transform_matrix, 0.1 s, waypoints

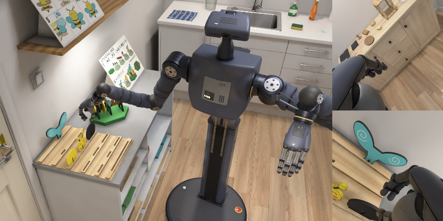R 265 -646 143, 0 0 -100, 20 -98 0, 22, tips 15 29 124, 24 66 126, 6 65 125, -10 40 66, -21 40 59. L 422 358 457, 0 0 -100, -100 0 0, 96, tips 15 12 123, 21 -106 124, 4 -106 125, -13 -107 122, -28 -104 102. Base. Camera 1286 347 1223, -71 -36 -60, -46 89 2
right matrix: 0.979 0.202 0.001 0.265 0.202 -0.979 0.000 -0.646 0.001 0.001 -1.000 0.143; gripper: 0.022; thumb: 0.015 0.029 0.124; index: 0.024 0.066 0.126; middle: 0.006 0.065 0.125; ring: -0.010 0.040 0.066; little: -0.021 0.040 0.059
left matrix: 0.000 -1.000 0.000 0.422 -1.000 0.000 0.000 0.358 0.000 0.000 -1.000 0.457; gripper: 0.096; thumb: 0.015 0.012 0.123; index: 0.021 -0.106 0.124; middle: 0.004 -0.106 0.125; ring: -0.013 -0.107 0.122; little: -0.028 -0.104 0.102
base: 0.000 0.000 0.000

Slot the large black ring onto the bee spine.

right matrix: 0.979 0.203 0.001 0.264 0.203 -0.979 -0.001 -0.648 0.001 0.001 -1.000 0.121; gripper: 0.016; thumb: 0.015 0.034 0.123; index: 0.023 0.062 0.125; middle: 0.006 0.063 0.124
